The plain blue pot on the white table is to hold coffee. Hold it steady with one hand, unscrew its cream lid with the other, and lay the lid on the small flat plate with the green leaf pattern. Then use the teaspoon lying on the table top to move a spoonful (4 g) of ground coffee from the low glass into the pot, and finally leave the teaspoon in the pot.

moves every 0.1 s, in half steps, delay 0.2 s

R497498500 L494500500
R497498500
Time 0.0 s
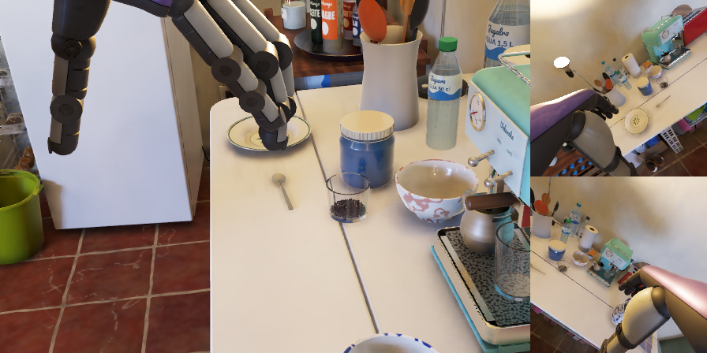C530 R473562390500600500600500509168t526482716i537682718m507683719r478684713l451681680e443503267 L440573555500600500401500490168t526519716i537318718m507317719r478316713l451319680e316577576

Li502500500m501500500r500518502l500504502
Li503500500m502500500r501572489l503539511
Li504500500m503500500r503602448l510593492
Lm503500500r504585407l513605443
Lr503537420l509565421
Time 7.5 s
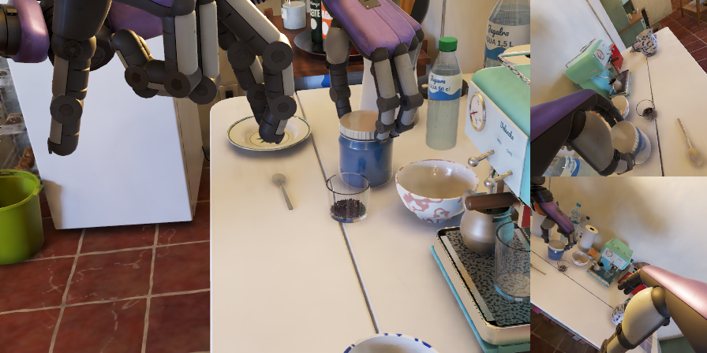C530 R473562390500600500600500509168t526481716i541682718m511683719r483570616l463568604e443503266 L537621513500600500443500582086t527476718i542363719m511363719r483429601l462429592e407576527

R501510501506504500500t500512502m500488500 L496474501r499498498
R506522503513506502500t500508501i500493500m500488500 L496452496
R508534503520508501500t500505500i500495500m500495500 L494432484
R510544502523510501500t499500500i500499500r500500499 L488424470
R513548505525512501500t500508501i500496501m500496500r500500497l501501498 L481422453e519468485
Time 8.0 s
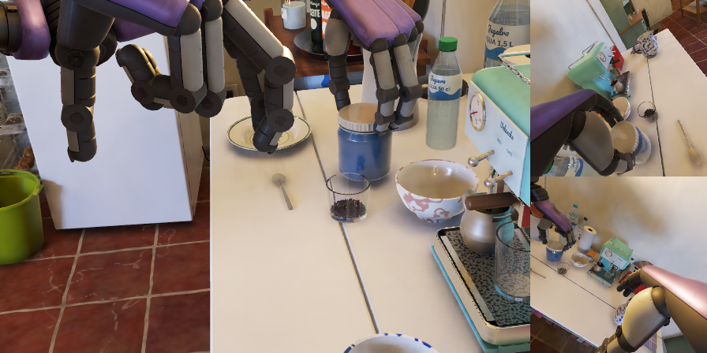C530 R474566392500600506600500506154t527491718i542673719m511671719r483570616l463568604e444506265 L537616513500600500442500582086t527476718i542364719m511363720r482426598l461426589e407574527

R512548508527512500500t500501500i500499500m500499500r500500499l501500500 L475424441
R512550508527512500500t500506501i500496501m500497500r500500498l500500498e507570463 L472426434r500498499
R513550505527512500500t500498499i500501499m500501500r500500501l500500501 L470428429
R513550505526512498500i500501500l500500501 L468438424
R512550508527512497500t500497499 L465452418
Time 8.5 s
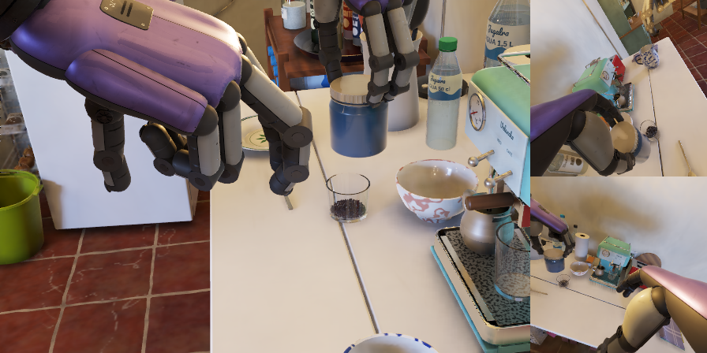C530 R478579395502596529600500495146t526496719i542669720m511669719r483570614l463568603e446521255 L531597499501600501442500581086t527476718i542364719m511363720r482425598l461426589e407572530

R512550508527512497500 L461476411
R510552507527512497500 L461500408
R511552506526512495500e495578480 L465526409
R511554509526512495500e492578477 L467540414
R511552509526512495500 L465546418
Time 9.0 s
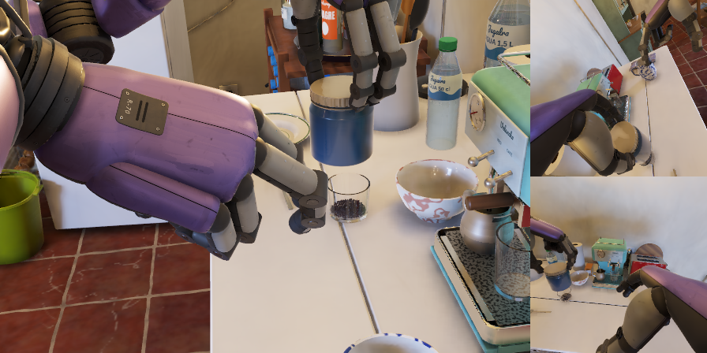C530 R483591398508587549599500485150t526494718i542670720m511670719r483570615l463568604e446540246 L523590479502600501442500581086t527476718i542364719m511363720r483425598l461426589e406577528

R511552509526512495500 L465542418
R510554507524514494500 L465538418
R509554510526514493500e485592495 L465534418
R509554510526514493500e482588495 L465530418
R509554510526512493500e478592496 L466530419
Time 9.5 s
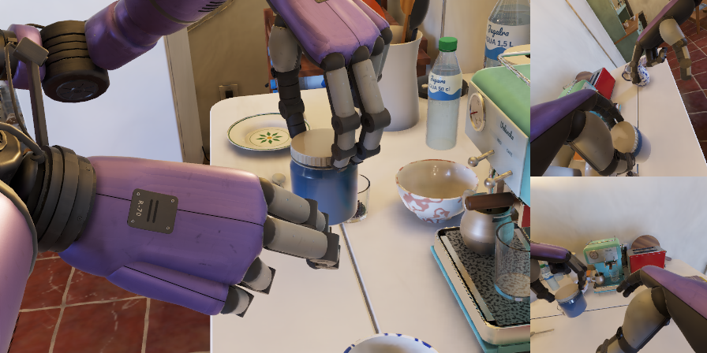C530 R488606402519571568596500473150t526494718i542670720m511670719r483570615l463568604e443561242 L513603454501600501442500581086t527476718i542364719m511363720r483425598l461426589e403589525

R509554510524512491500e474594502 L469530425
R509556510524514491500e473594506 L473534438
R509550510524512491500e468594510 L480538461
R508544509520512492500e463600513 L487542480
R505534509516510494500e463590513 L495540494
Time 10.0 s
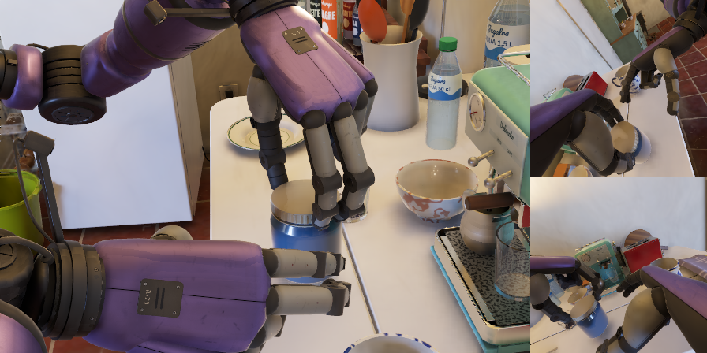C530 R492619405531553579593500463150t526494718i542670720m511670719r483570615l463568604e438583241 L506613435500600501442500582086t527476718i542364719m511363720r483425598l461426589e402598519

R503522506512506495500e471566513 L497530500
R501510501e484534506 L499510501
R499502499
R500496500500502500500 L497498500
hold
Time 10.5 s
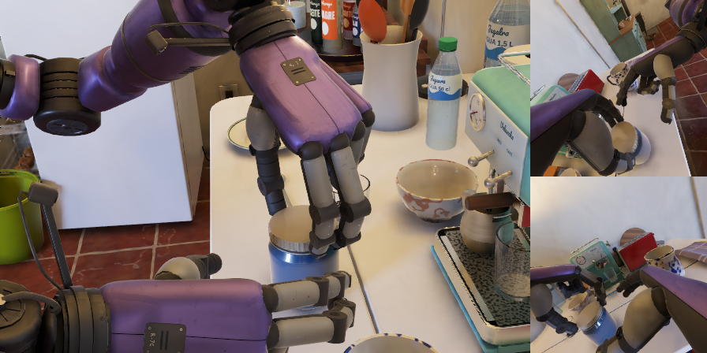C530 R494625407537543582591500459150t526494718i541670720m511670719r483570615l463568604e430602243 L505621433500600500442500582086t527476718i542364719m511363720r483425598l461426589e400604519

hold
hold
R506508521t500506500i500496500m500494500e488536525
R517520545t500513500i500489500m500488500e485550546
R520530557t500512500m500488500e495538562
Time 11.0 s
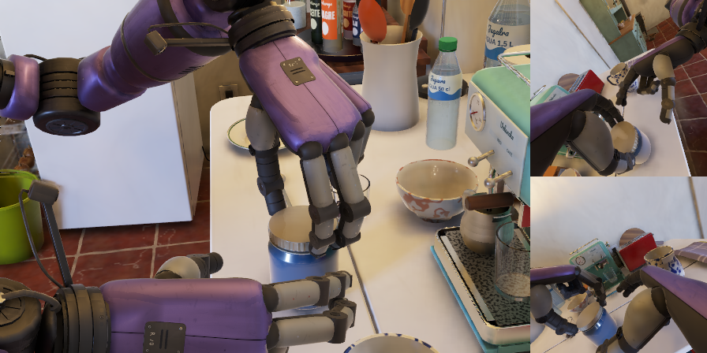C530 R494625407538543582591500458149t526494718i542670720m511670719r483570615l463568604e430602243 L505621433500600500442500582086t527476718i542364719m511363720r483425598l461426589e399604519

R523528558t500512500i500490500m500488500e503522562
R520526555t500511500i500490500m500488500e505516561
R519524550t500511500i500490500m500488500e503512557
R517522547t500510500i500490500m501488500e504510554
R517522545t500510500i500489500m501488500
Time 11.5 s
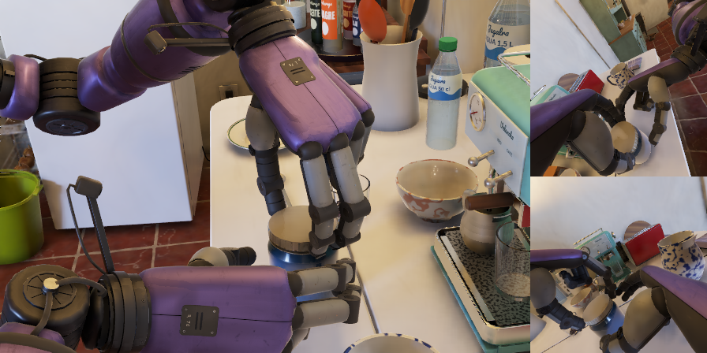C530 R501633422537543582591500459111t526514718i541653720m511649719r483570615l463568604e429610257 L505621433500600500442500582086t527476718i542364719m511363720r483425598l461426589e399604519

R515520543t500510500i500489500m500488500e489526553
R514516536t500498500i500489500m500495500e480538549 Lt500469495m500517495
R506510521t501503500i500499500e485530533
Rt501518499i499497499m500492498r499501496l501501497e492514521
R498500504t501531497i499494499m499486497r500500495l501501495 Lt503469496i499513499m500516496
